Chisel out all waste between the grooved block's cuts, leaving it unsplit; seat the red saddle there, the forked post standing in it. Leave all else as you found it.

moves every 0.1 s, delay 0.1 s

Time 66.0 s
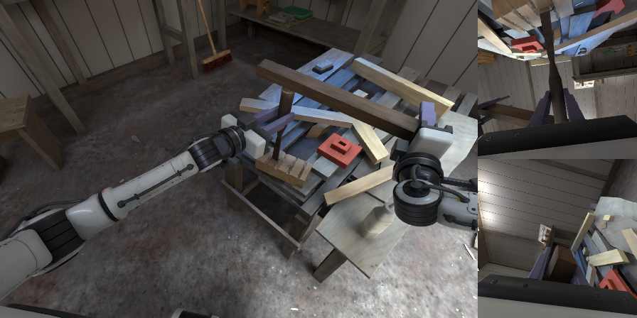C549 R607581358550499587508600496036e624543254 L533595377576509564435500576032e422591288 E510549

R499357499524499543500e505461487
R498424498513499524500e500481497
R500515501498500498500e500504501
R502602502485501472500e500527505
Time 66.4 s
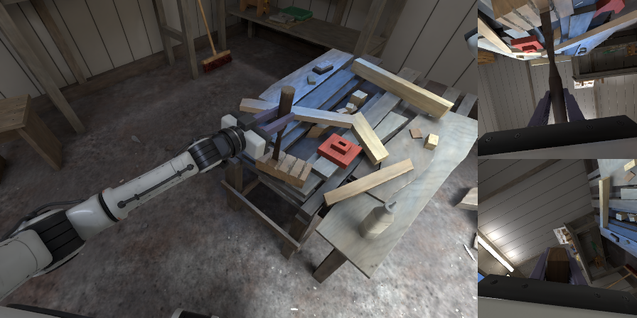C548 R607520358549500587452583528033e629526248 L534595377576508565435500576032e422591289 E510549

R500657502475500454500e492544517
R500669500472500450500e479552533
R498613498482500467500e481536527
R499487499502499506500e504495494
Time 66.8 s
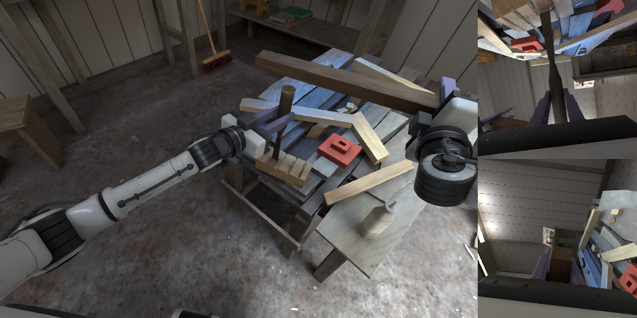C549 R608575358550499587505600498032e624542255 L533595377576509565435500576032e422591289 E510549

R501411499511500526500e519469474
R499455499504500511500e508483489
R499525500495499493500e496505506
R500535500495500491500
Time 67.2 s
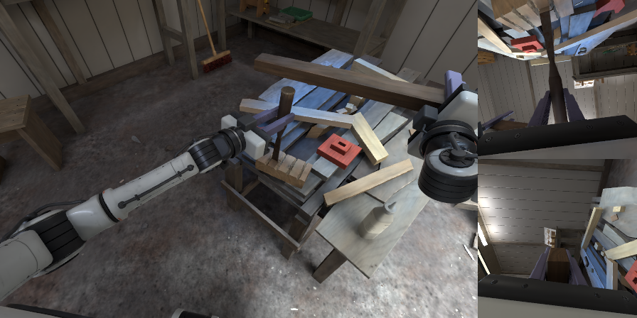C548 R608564358550500587494600504030e627539252 L534596377576508565435500576032e423591289 E510549

R500509500499500497500
hold
hold
hold
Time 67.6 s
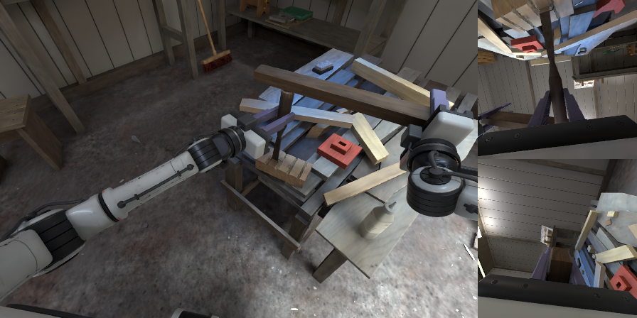C548 R607573358549500587500600499030e625541254 L534595377576508565435500576032e422591289 E510549

R502451500508500513500 L500503500
R504402499516499528500e515471476
R504378497520499537500e513464474 L499502500
R503389497520499536500e507470483
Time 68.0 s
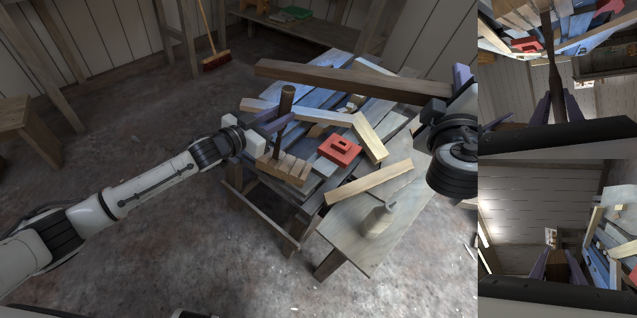C549 R608553358549499587484598510037e628535248 L534595377576509565435500576032e422591289 E510549

R502427498514499526500
R500478500505499510500
R498562503491500484500
R495635505478501462500e493535519 Le499498501
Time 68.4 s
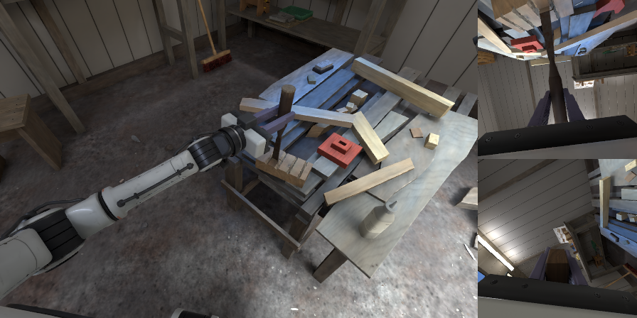C549 R609521357548499588452584527032e630526244 L534595377576509565435500576032e422590289 E510549

R495671504472500451500e483545533
R497650499476499455500e475548537
R498539497494499490500e494513508
R500417499512500526500e516471477
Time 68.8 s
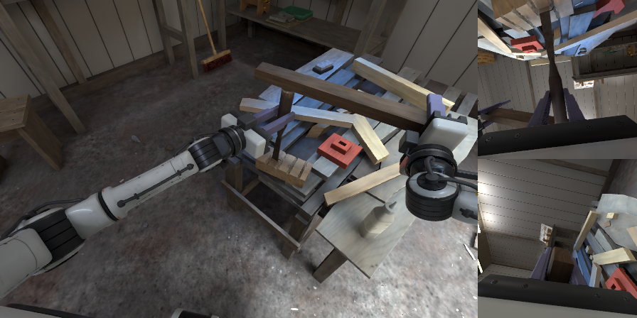C549 R608576358548500588505600498032e624545256 L534595377576509565435500576032e422590289 E510549

R504342499524500545500e521451465 Le500500500
R506332497527500550500e514453471
R504381495520499536500e505470485
R500457497e500490497
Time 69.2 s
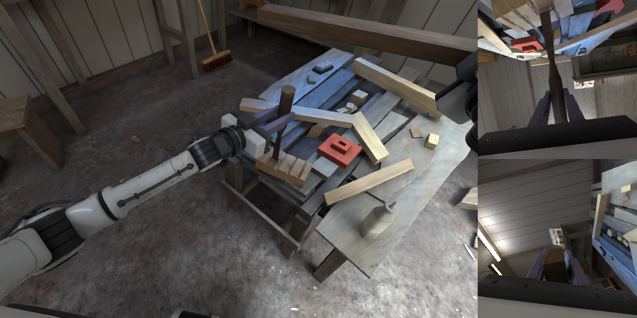C549 R609531357548499587461589523040e629529245 L534595377576509565435500576032e422590289 E510549

R499553503493501487500e500513504
R494630506479501463500e494534517 Le499500501
R494668504472500451500e486548529
R497663500473499452500e476551537
